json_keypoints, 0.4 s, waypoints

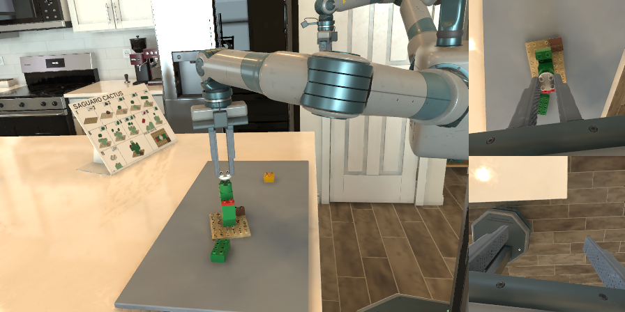R 447 -403 277, 0 0 -100, 0 -100 0, 128. L 568 425 170, 0 0 -100, -89 -46 0, 24. Base. Camera 199 1246 537, 36 -87 -35, -93 -36 -7
{"right": {"points": [447.6, -403.2, 396.8, 447.3, -329.0, 277.0, 447.3, -477.0, 276.7]}, "left": {"points": [568.7, 425.6, 290.0, 548.7, 415.1, 170.1, 588.2, 435.5, 169.9]}, "base": [0.0, 0.0, 0.000]}

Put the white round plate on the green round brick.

{"right": {"points": [447.4, -403.0, 397.0, 447.1, -328.8, 277.1, 447.1, -476.8, 276.9]}, "left": {"points": [568.8, 426.1, 275.3, 559.5, 421.1, 155.4, 577.7, 430.5, 155.3]}, "base": [0.0, 0.1, 0.000]}
